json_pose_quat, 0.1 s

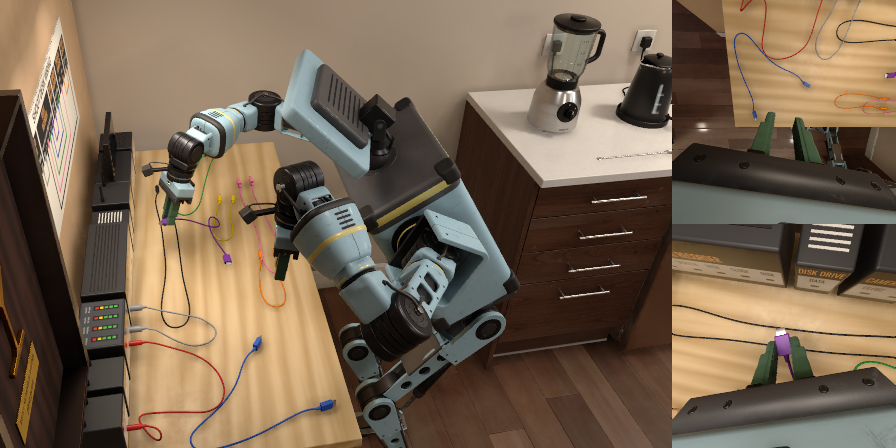R 635 -226 102, 31 13 -94, 37 -93 -1, 19. L 410 286 320, 15 -4 -99, -21 -98 0, 26. Base. Camera 568 1290 1184, -21 -78 -59, -97 22 5
{"right": {"position": [0.635, -0.226, 0.102], "rotation": [0.035, -0.968, -0.185, -0.166], "gripper": 0.019}, "left": {"position": [0.410, 0.286, 0.320], "rotation": [0.009, 0.991, -0.105, 0.079], "gripper": 0.026}, "base": [0.000, 0.000, 0.000]}

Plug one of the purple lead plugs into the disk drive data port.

{"right": {"position": [0.668, -0.240, 0.097], "rotation": [0.014, -0.982, -0.077, -0.174], "gripper": 0.010}}
